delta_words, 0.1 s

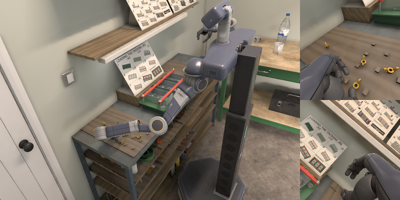R 345 639 1686, -46 88 16, -83 -48 29, 30, tips 15 24 125, 24 69 125, 6 69 125, -10 40 66, -21 40 59. L -260 983 1016, 38 91 14, 34 0 -94, 17, tips 17 -24 106, 17 -70 108, 6 -43 74, -10 -40 67, -21 -39 60. Base. Camera 1038, -4 57 82, 100 7 0

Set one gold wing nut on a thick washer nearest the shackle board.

R right 0 tipaway 0 open 1t500499500i500500500m500500500r500500500l500500500 L down 4 tipaway 0 open 1t500500500i500500500m500500500r500500500l500500499 B500500500
